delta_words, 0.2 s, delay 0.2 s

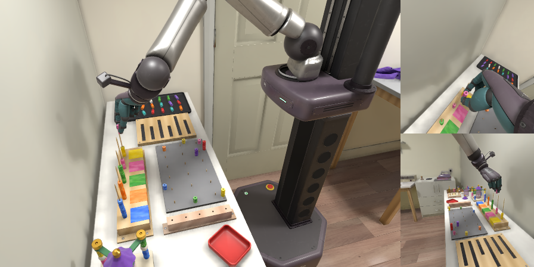R -240 427 623, -30 94 -17, -48 0 88, 1, tips 15 36 125, 16 58 126, 7 45 65, -10 42 58, -22 41 52. Base. Camera 611, -1 59 81, 100 1 0

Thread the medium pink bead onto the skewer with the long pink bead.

R left 9 down 3 near 4 close 1t501508497i501491497m500500500r500500500l501499501 B500500500
